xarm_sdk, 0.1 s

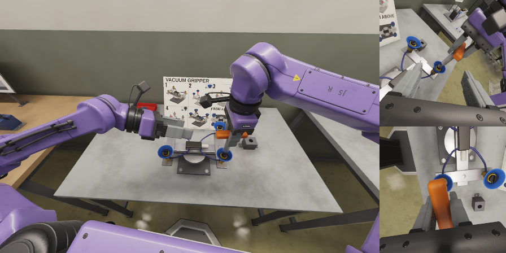R 385 -75 283, 0 -1 -100, 98 19 -1, 28. L 374 70 315, 27 -87 -40, -78 -45 44, 74. Base. Head 9 48. Camera 128 13 600, 67 11 -74, 16 -99 0
right.set_servo_cartesian([384.7, -75.4, 283.4, -179.7, 0.6, 100.8])
right.set_gripper_position(252)
left.set_servo_cartesian([374.4, 70.0, 315.2, 132.6, -53.7, -19.0])
left.set_gripper_position(668)
base.move(0.0, 0.0, 0.0)
head.move(9.0, 47.7)

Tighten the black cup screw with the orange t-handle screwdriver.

right.set_servo_cartesian([384.0, -76.5, 277.7, -179.2, 0.6, 100.7])
right.set_gripper_position(0)
left.set_servo_cartesian([374.6, 70.1, 315.1, 132.6, -53.7, -19.1])
